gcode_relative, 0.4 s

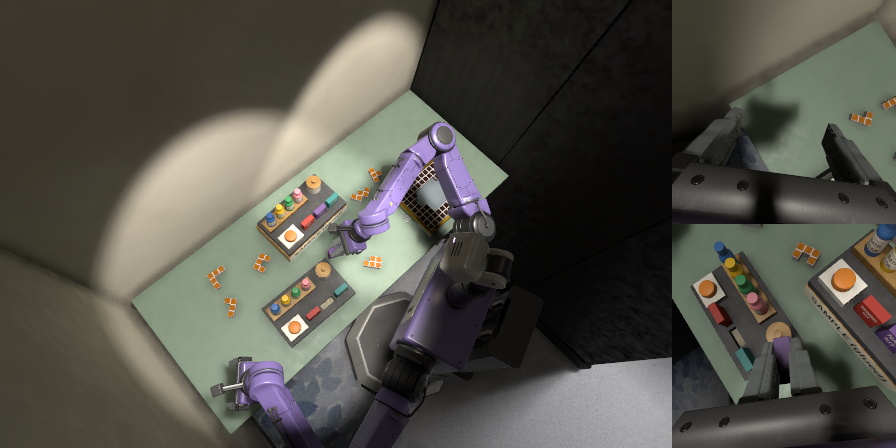R 412 0 192, 35 35 -87, 71 -70 0, 17. L 459 471 244, 43 25 -87, 50 -87 0, 94. Base. Camera 264 386 1444, 14 -34 -93, -87 -48 5

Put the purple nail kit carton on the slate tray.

T1 G91 G1 X-28.6 Y77.3 Z-41.2 A0.0 B0.0 C11.6 S14.7
T2 G91 G1 X0.0 Y0.0 Z0.0 A0.0 B0.0 C0.0 S94.0
